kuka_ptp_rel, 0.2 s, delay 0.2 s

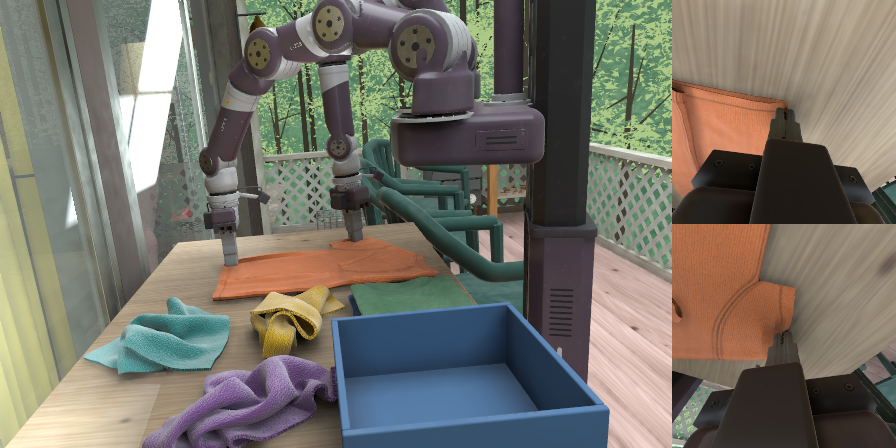R joints -14 29 66 87 12 2 -56, 291 -130 14, -8 -1 -100, 84 -54 -6, 3. L joints -16 71 17 56 -4 37 43, 529 63 14, -3 5 -100, 40 -91 -5, 3. Torso joints 795. Base. Camera -37 1046 373, 29 -92 -26, -96 -28 -8

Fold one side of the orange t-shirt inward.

R: PTP_REL {A1 -0.11, A2 -1.34, A3 -2.29, A4 2.58, A5 0.91, A6 2.51, A7 2.21}
R: GRIP(0.0)
L: PTP_REL {A1 -0.33, A2 -0.78, A3 -0.03, A4 0.48, A5 -1.48, A6 0.95, A7 1.96}
L: GRIP(4.3)
